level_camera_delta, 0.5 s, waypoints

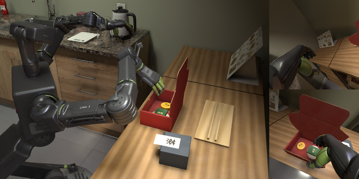R 87 586 1006, 8 92 38, 92 8 -38, 73, tips 14 3 124, 21 91 126, 4 90 126, -12 91 122, -28 93 108. L -38 432 1272, 49 84 21, -77 53 -35, 49, tips 15 -15 124, 21 -79 125, 4 -79 125, -12 -80 122, -27 -82 109. Base. Camera 755, 0 51 86, 100 -1 0

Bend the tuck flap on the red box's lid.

R499500501500500500499t500500500i500501500m500500500r500500500l500500500 L500500501500500500501t500500500i500500500m500500500r500500500l500500500 B510557404
